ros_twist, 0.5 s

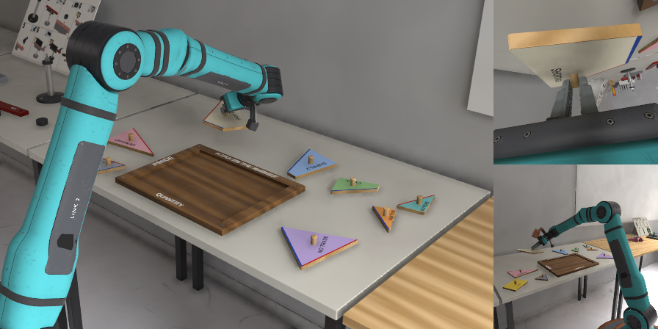R 795 452 93, -2 82 -57, -100 -2 0, 13. Base. Camera -124 -1105 776, 48 76 -43, 85 -53 1

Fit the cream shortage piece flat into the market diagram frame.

twist: {linear: {x: -0.072, y: -0.078, z: 0.000}, angular: {x: -0.01, y: 0.00, z: -0.70}}
gripper: {position: 0.000}
cmd_vel: {linear: {x: 0.000, y: 0.000}, angular: {z: 0.000}}
